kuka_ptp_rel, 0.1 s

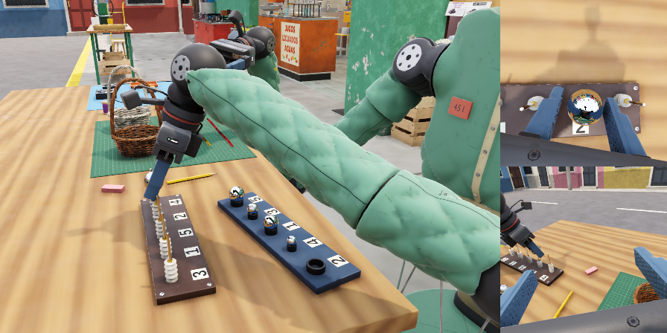R joints 29 29 14 137 -126 80 -5, 674 -342 229, 89 43 -15, 45 -88 16, 110. L joints 78 21 -65 94 -119 93 43, 879 -47 79, 39 -15 -91, -35 -94 0, 46. Torso joints 443. Camera 1005 622 373, -39 -84 -37, -91 42 -1

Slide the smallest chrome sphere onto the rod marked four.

L: PTP_REL {A1 0.27, A2 -0.02, A3 0.14, A4 -0.02, A5 0.23, A6 0.24, A7 -0.01}
